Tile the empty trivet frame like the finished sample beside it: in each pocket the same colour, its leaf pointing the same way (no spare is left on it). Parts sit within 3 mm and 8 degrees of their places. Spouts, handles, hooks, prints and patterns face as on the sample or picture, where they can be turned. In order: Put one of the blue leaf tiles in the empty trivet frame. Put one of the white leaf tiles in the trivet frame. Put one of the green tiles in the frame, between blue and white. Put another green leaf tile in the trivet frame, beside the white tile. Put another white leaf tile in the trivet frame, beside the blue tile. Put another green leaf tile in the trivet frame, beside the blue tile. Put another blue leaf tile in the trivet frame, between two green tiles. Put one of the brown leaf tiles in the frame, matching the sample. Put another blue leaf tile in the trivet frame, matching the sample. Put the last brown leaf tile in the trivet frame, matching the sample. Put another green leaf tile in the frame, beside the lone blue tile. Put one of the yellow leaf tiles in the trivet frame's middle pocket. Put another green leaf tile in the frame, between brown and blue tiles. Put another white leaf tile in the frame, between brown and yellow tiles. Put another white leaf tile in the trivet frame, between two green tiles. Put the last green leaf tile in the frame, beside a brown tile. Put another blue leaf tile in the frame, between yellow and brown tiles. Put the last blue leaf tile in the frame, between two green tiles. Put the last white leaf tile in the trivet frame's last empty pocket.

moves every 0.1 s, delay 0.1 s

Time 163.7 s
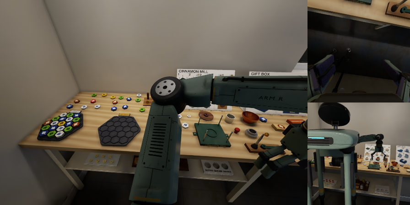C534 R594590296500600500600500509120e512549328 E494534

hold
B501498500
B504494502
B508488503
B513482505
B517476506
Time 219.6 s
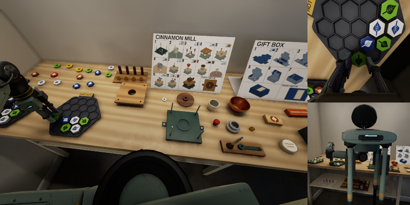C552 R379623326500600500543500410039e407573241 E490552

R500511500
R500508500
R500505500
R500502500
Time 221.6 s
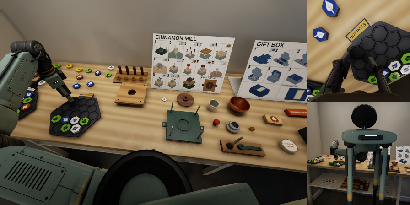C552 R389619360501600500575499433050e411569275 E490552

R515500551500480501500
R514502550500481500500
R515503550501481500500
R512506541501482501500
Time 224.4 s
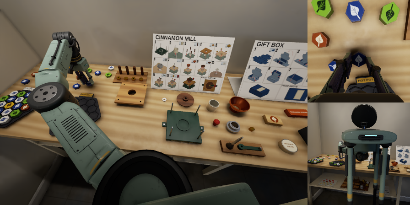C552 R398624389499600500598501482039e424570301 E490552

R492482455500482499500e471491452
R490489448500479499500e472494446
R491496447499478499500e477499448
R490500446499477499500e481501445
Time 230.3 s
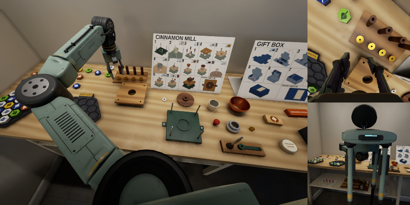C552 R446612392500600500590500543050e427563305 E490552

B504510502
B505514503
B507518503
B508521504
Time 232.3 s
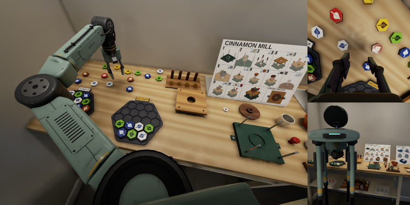C552 R446612392500600500590500543050e430563304 E490552

B516544508
B516541508
R501499500 B515540507
B514538506
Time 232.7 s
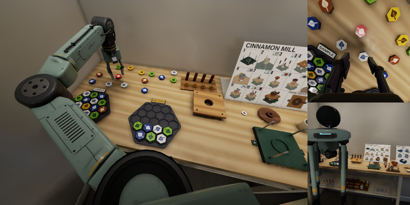C552 R447612392500600500590500543050e427563305 E490552

B513535506
B513533506
B511529505
B510526505
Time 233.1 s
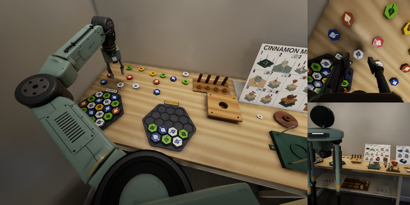C552 R447612392500600500590500543051e427563305 E490552

B508522504
B507518503
B505514502
B504510502
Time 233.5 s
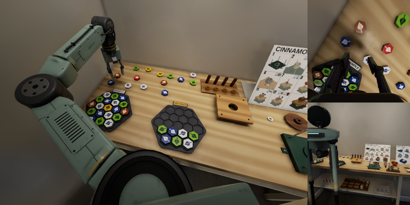C552 R447612392500600500590500543050e428563305 E490552

B502506501
hold
hold
hold
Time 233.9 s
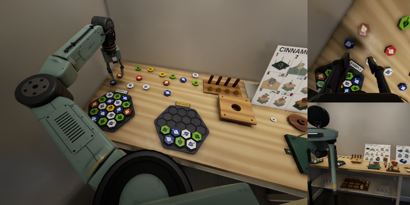C552 R447612392500600500590500543050e427563305 E490552

hold
hold
R498499508500498500500
R496498516500495500500
R493498527500492500500
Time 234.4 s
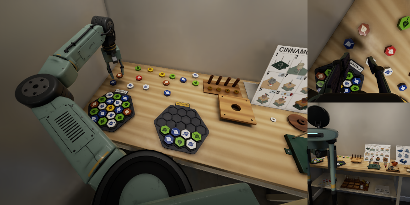C552 R446612393500600500590500544050e428563306 E490552

R491501534500490500500
R491509537500489500500
R491519535500488501500
R494524525501489501500
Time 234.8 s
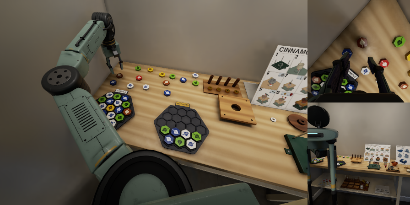C552 R443614407501600499583500556050e442565320 E490552

R496525516501490501500
R497519507501493501500
R499512503501496501500e500503501
R500506501501498500500e498500500
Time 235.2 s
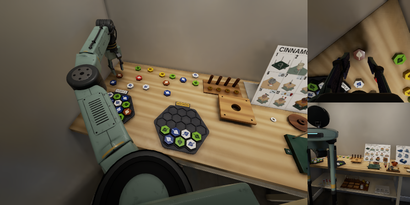C552 R441622413500600499575500566051e446569323 E490552

Re499497500
hold
hold
R501507500500499500500
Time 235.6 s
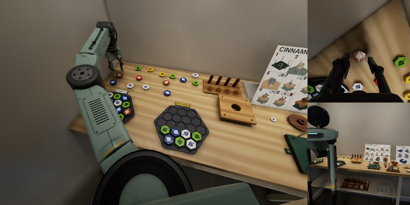C552 R441623413500600500574500567050e446568323 E490552

R501513500
R501516500
R500513500
R500509499
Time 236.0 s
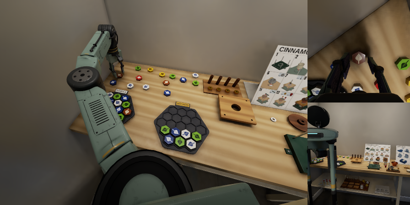C552 R442628413500600500574500568051e446571323 E490552

R500505500
R500502500
hold
R500500500500500500480
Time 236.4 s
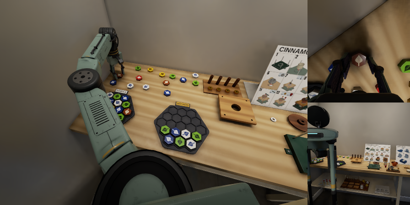C552 R442630413500600500574500568050e445572323 E490552

hold
hold
hold
hold
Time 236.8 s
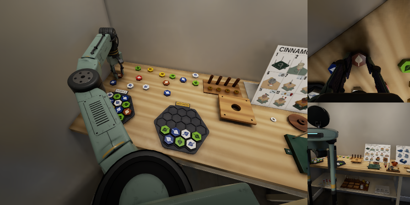C552 R442630413500600500574500568040e445572323 E490552

hold
R500499500
R501493499
R502486497
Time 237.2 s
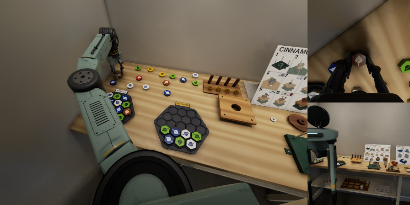C552 R442630413500600500574500568039e445572323 E490552

R507478491500502500500
R512474483500505500500
R520475473500508500500
R527480464499510500500e472487473
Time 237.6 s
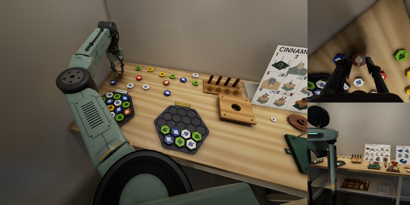C552 R446620407500600501578500563039e438567317 E490552

R532488458499512500500
R533495455499513499500
R533500455499513499500
R533501456498513499500e483498478
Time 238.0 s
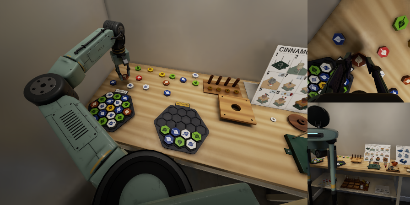C552 R459616389499600501587500549039e427565305 E490552

R535501455499513499500
R534500456499513499500
R535500455499514499500
R534500456498513500500e492500488
